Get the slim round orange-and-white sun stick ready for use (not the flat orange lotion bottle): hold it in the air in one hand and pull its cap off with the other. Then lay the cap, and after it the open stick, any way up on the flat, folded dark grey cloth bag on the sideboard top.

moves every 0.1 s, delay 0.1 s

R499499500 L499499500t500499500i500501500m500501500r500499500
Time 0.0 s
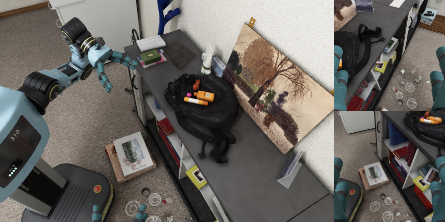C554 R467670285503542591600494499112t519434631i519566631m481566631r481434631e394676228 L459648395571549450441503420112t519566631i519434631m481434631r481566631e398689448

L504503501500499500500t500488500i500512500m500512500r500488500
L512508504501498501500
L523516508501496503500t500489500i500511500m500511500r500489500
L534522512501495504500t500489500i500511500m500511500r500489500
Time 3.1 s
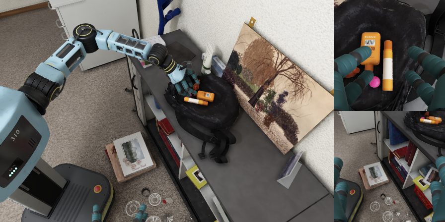C554 R467670285503542591600494499112t519434631i519566631m481566631r481434631e394676228 L528692418568571481473500404044t519530631i519470631m481470631r481530631e416650450

L501505499t500495500i500505500m500505500r500495500e504499498
L505513499e508493495
L509522499499499500500t500495500i500505500m500505500r500495500
L511528499t500499500i500501500m500501500r500499500
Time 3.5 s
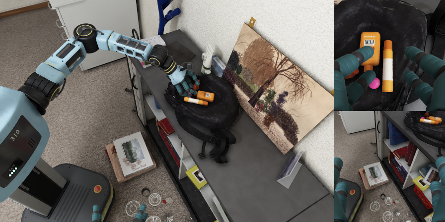C554 R467670285503542591600494499112t519434631i519566631m481566631r481434631e394676228 L529695418568571481473500404035t519526631i519474631m481474631r481526631e418648449

L510529498t500490497i500515496m500515496r500485496
L507528498t500497500i500503500m500503500r500497500
L504525499t500490497i500515495m500515495r500485495
L501522499t500503501i500496501m500496501r500504501
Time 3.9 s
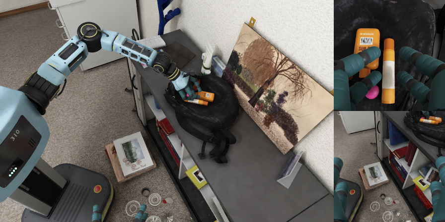C554 R467670285503542591600494499112t519434631i519566631m481566631r481434631e394676228 L532705418568571481474499403021t519519630i519482630m481482630r481518630e423645446

L500518500
L499515500
hold
Li500498501m500498501r500502501
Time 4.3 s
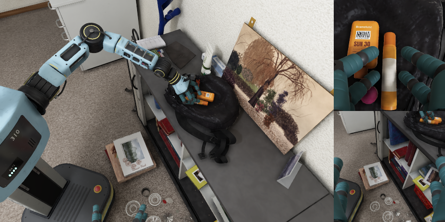C554 R467670285503542591600494499112t519434631i519566631m481566631r481434631e394676228 L533710418568570481474499403028t519522631i519478630m481478630r481522630e424645445

hold
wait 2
Lm500515499r500485499
Lm500522492r500478492
Lm500522491r500478491
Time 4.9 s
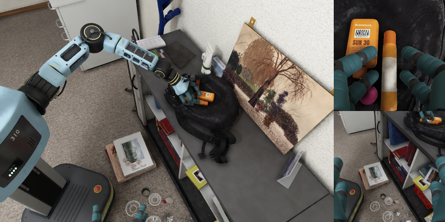C554 R467670285503542591600494499112t519434631i519566631m481566631r481434631e394676228 L533710418568570481474499403029t519523631i519477631m481483631r481517631e425645445

Lm500522490r500478490
Lm500521490r500479490
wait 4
R499500505500500496500t500512500i500488500m500488500r500512500 L498489499499500501500
R500500511501500492500t500511503i500483504m500483504r500517504 L498478499497500502500
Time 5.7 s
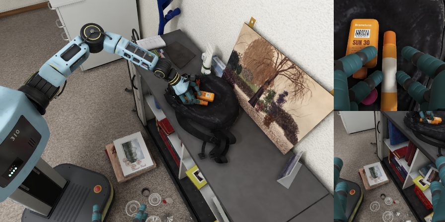C554 R467670285503542591600494499112t519434631i519566631m481566631r481434631e394676228 L533710418568570481474499403029t519523631i519477631m481485630r481515630e424645445

R500500519501500487500t500502500i500497500m500497500r500503500 L496463497494499503500
R501500526502500484500t500502499i500499499m500499499r500501499 L493455494490499504500
R501500532502500480500t500500498 L487456487485499507500
R502500537502500477500t500502499 L481463480481499509500
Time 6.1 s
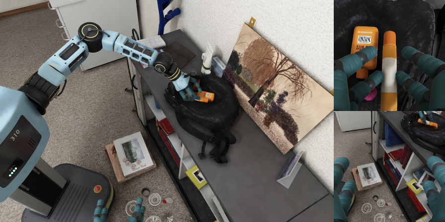C554 R467670291509540591598481499098t519443632i519557632m481557632r481443632e393680229 L532700417566571477475492403029t519523631i519477631m481485630r481515630e421645447

R502500539502501475500t500502499i500498499m500498499r500502499 L476472474478499511500
R503500541503501474500t500518501i500474501m500474501r500526501 L473479471477498511500
R502500541503500473500t500502500i500498500m500498500r500502500 L471483470476498511500
R502500542503500473500i500503499m500503499r500497499 L470484469476498511500
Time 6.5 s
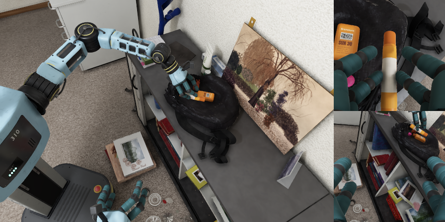C554 R469670303519534592590456498077t519453632i519546633m481546633r481454633e393686232 L525691409559571462479468408029t519523631i519477631m481485630r481515630e417649450

R502501541503500473500 L470485469476499511500
R503501542503501474500 L470485469476499512500
R503501541503501474500e503517517 L470486469475499512500
R503501542502501474500 L471485469475498512500
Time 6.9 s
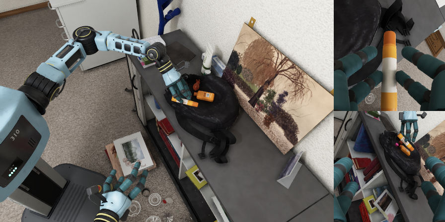C554 R470671317527525593573432496091t519446631i519553631m481553631r481447631e393692237 L516687400552566445486443419029t519523631i519477631m481485630r481515630e414655452

R503500541502500473500 L470486469475498512500
R503501542502500473500 L470485469476499512500
R503500542503500473500 L470486470476499511500e487522503
R504501543503501474500 L470486469476499511500
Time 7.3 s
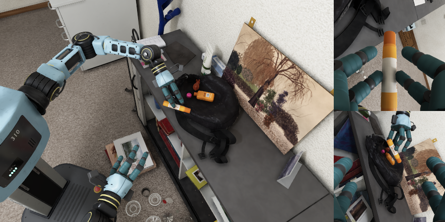C554 R472671330533514593551414495091t519446631i519554631m481554631r481446631e395697244 L508682390546555430496423436029t519523631i519477631m481485630r481515630e410663453

R507501547503501476500 L470486470476498511500
R510501552502501480500 L471486469476498512500
R512500553501500486500 L471486470476499512500
R514500551501500491500 L472487470476499511500
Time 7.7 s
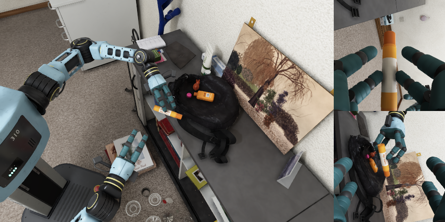C554 R474671345535502594528404492091t519446631i519554631m481554631r481446631e398701256 L499678380542541419508409458029t519523631i519477631m481485630r481515630e406670453

R514500544 L473487472478499510500
R512500538500501498500 L476489475480499509500
R510499530 L480490480484499507500
R507499523 L484492484487499506500
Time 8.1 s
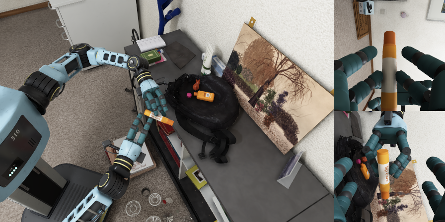C554 R479671359535499594522403491091t519446631i519554631m481554631r481446631e402699266 L491674371540525412518404480029t519523631i519477631m481485630r481515630e402677453

R505499514 L489495490
L493497494
hold
hold
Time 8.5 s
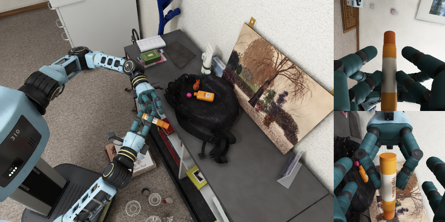C554 R481671364536500593522403491091t519446631i519554631m481554631r481446631e404698269 L488672368539519410522403489029t519523631i519477631m481485630r481515630e400679452

R498499500
hold
Rt500509500i500492500 L499499500
Rt500527500i500477501
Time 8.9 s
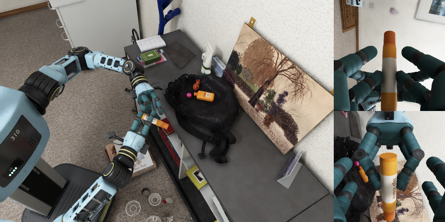C554 R481671364536500593522403491091t519447631i519554631m481554631r481446631e404698269 L488672368539519410522403489029t519523631i519477631m481485630r481515630e400679452

Rt500535500i500477501
Rt500530500i500476499
Rt500517499i500476496
Ri500477494
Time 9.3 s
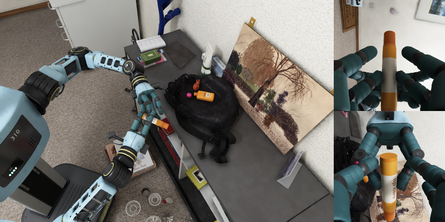C554 R481671364536500593523403491030t519482632i519529632m481554631r481446631e404698269 L488672368539519410522403489029t519523631i519477631m481485630r481515630e400679452

Rt500504499i500478492
Rt500505499i500479490
Rt500507498i500479490
Rt500510497i500480489
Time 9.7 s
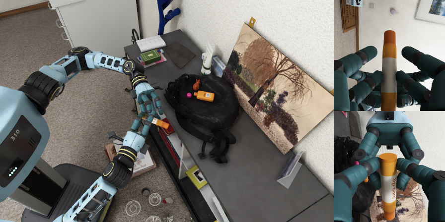C554 R481671364536500593523403491014t519483632i519513628m481554631r481446631e404698269 L488672368539519410522403489029t519523631i519477631m481485630r481515630e400679452

Rt500513496i500480489
Rt500516494i500480489
Rt500518493
Rt500520492
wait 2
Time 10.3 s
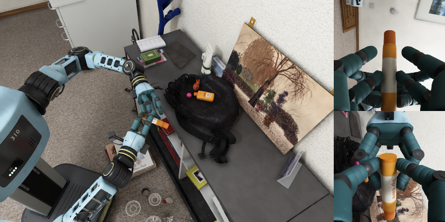C554 R481671364536500593523403491013t519485632i519514628m481554631r481446631e404698269 L488672368539519410522403489029t519523631i519477631m481485630r481515630e400679452

hold
hold
R498498498
hold
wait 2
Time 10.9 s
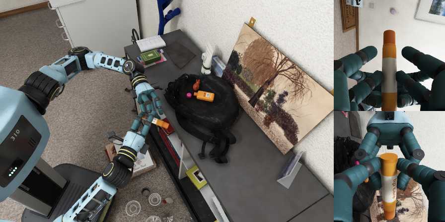C554 R480671364536500593523403491013t519485632i519514628m481554631r481446631e404698269 L488672368539519410522403489029t519523631i519477631m481485630r481515630e400679452

Lm500516493r500484493
Lm500505498r500494498
Lt500501500i500499500m500499500r500501500
Lt500504500i500496500m500497500r500503500
Lt500502500i500498500m500497500
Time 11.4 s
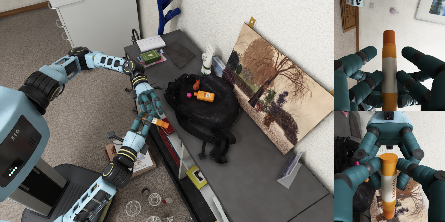C554 R480671364536500593523403491013t519485632i519514628m481554631r481446631e404698269 L488672368539519410522403489030t519523631i519477631m481484630r481517631e400679452

hold
L500500498t500499500
L507502495500501500500
L516505491
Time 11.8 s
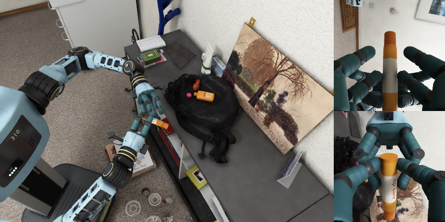C554 R480671364536500593523403491013t519485632i519514628m481554631r481446631e404698269 L488672368539519410522403489034t519525631i519475631m481482630r481519630e400679452

L524507488500502500500
L528508487e531470498
L527508488
L523506491
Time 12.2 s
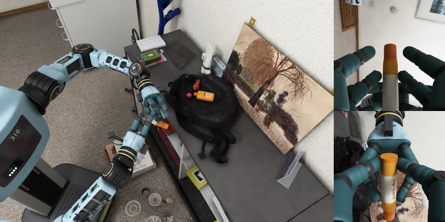C554 R481671364536500593523403491013t519485632i519514628m481554631r481446631e404698269 L495675364537519409522403489033t519524631i519475631m481482630r481519630e410671452

L515504496500499500500
hold
hold
hold
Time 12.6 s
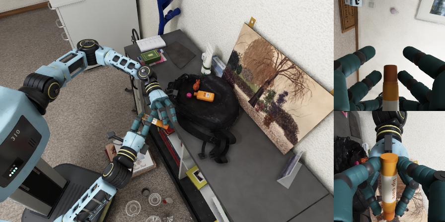C554 R480671364536500593523403491013t519485632i519514628m481554631r481446631e404698269 L501676363537518409523403490033t519524631i519475631m481482630r481519630e414668451

hold
hold
Lm500509501r500492501
Lm500522491r500478491
Lm500522490r500483493
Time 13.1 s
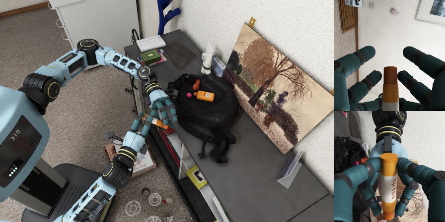C554 R480671364536500593523403491013t519485632i519514628m481554631r481446631e404698269 L501676363537519409523403490033t519524631i519475631m481485631r481517631e414668451

Lm500521490r500485496
Lm500521489r500478490
Lm500521489r500478490
hold
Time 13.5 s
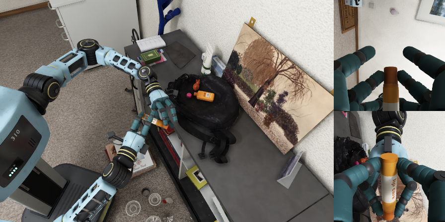C554 R480671364536500593523403491013t519485632i519514628m481554631r481446631e404698269 L501676363537518409523403490033t519524631i519475631m481487630r481517631e414668451

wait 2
Rt500502499m500484501r500516501
Rt500503498m500475501r500525501
Rm500475500r500525500
Rt499511496m500476498r500524498
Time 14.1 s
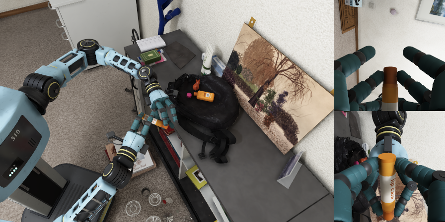C554 R480671364536500593523403491014t519480632i519510626m481538632r481462632e404698269 L501676363537519409522403489033t519524631i519475631m481487630r481516631e414668451

Rt499517494m500476495r500524495
Rt500522492m500477494r500523494
Rt500526490m500478492r500522492
Rt501529488m500479490r500522491
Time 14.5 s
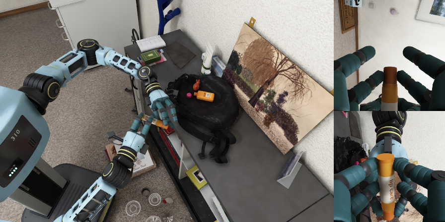C554 R480671364536500593523403491013t518482632i519511627m481514629r481481630e404698269 L501676363537518409522403490033t519524631i519475631m481487630r481516631e414668451

Rt501529487m500479490
Rt501529485r500521490
Ri500477489m500479489
hold
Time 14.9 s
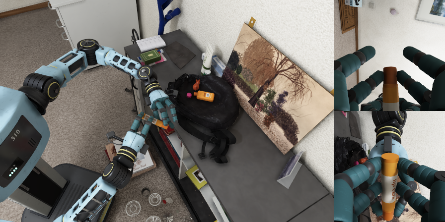C554 R480671364536500593522403491012t519487631i519516628m481514629r481484630e404698269 L501676363537519409523403490033t519524631i519475631m481487630r481516631e414668451

hold
L502500499
L505501498
L509502496
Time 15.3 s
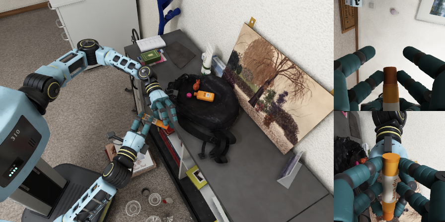C554 R481671364536500593522403491012t519487631i519516628m481515629r481485629e404698269 L501676362537519409523403490033t519524631i519475631m481487630r481516631e414669450

L512503495
L515505494
L515505492
L516505492
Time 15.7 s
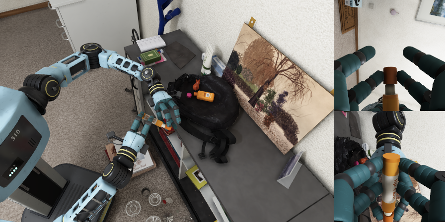C554 R480671364536500593523403491013t520488631i519517628m481515629r481485629e404698269 L504677361537518409523403490033t519524631i519475631m481487630r481516631e417672448

L515504493
L510502494
hold
L501500498
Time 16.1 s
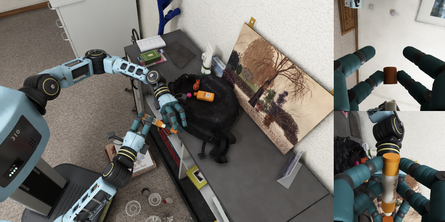C554 R480671364536500593523403491013t520488631i519517628m481515629r481485629e404698269 L510679359537518409523403490033t519524631i519475631m481487630r481516631e422677444

hold
hold
hold
L504500509504498500500
L510500520508496500500
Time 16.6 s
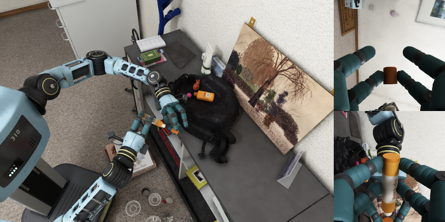C554 R480671364536500593523403491013t520488631i519517628m481515629r481485629e404698269 L510679359537519409523403489033t519524631i519475631m481487630r481516631e422677444

L513501534512494500500
R498499500501500501500 L513503546516492500500
R498499500504500509500 L508505558519491500500
R498499499508500519500 L503506566521490500500
